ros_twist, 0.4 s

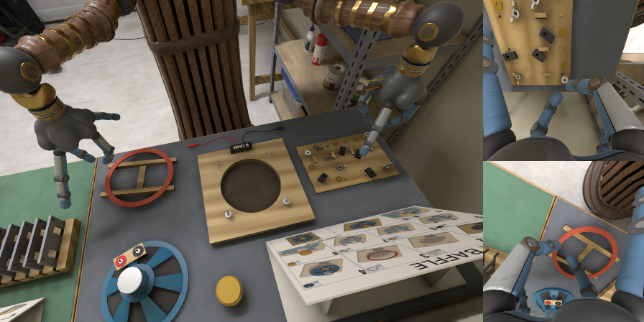R 350 -425 94, 0 0 -100, 50 86 0, 24, tips 0 -22 179, 146 0 158, 0 22 178, -146 0 158. L 553 375 80, 0 0 -100, -82 -57 0, 17, tips 0 20 178, 144 0 159, 0 -16 176, -146 0 158. Base. Camera 860 -173 621, -53 18 -83, 39 92 -4

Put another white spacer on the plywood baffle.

right_twist: {linear: {x: 0.000, y: 0.000, z: 0.000}, angular: {x: 0.00, y: 0.00, z: 0.00}}
right_gripper: {position: 0.024}
right_thumb: {thumb_x: 0.000, thumb_y: 0.000, thumb_z: 0.000}
right_index: {index_x: 0.000, index_y: 0.000, index_z: 0.000}
right_middle: {middle_x: 0.000, middle_y: 0.000, middle_z: 0.000}
right_ring: {ring_x: 0.000, ring_y: 0.000, ring_z: 0.000}
left_twist: {linear: {x: -0.006, y: 0.001, z: -0.102}, angular: {x: 0.00, y: 0.00, z: 0.00}}
left_gripper: {position: 0.024}
left_thumb: {thumb_x: 0.000, thumb_y: -0.001, thumb_z: -0.002}
left_index: {index_x: 0.000, index_y: 0.000, index_z: 0.000}
left_middle: {middle_x: 0.000, middle_y: 0.000, middle_z: 0.000}
left_ring: {ring_x: 0.000, ring_y: 0.000, ring_z: 0.000}
cmd_vel: {linear: {x: 0.000, y: 0.000}, angular: {z: 0.000}}
